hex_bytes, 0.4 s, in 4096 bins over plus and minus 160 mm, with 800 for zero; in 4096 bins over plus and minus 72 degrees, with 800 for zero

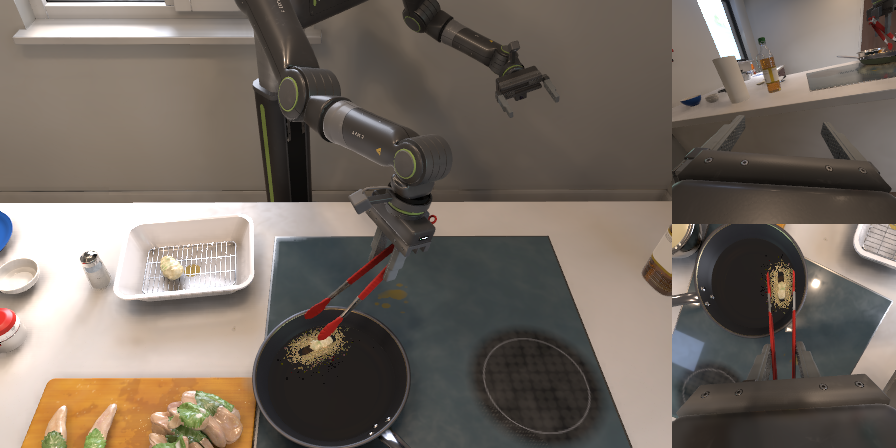R 80 678 574, -21 97 -12, -50 0 86, 34. L 516 768 1198, 16 7 -98, -94 30 -14, 110. Camera 844, 0 71 70, 100 0 0

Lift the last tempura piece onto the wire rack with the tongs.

8107F593080178680DB35800800800800800800000
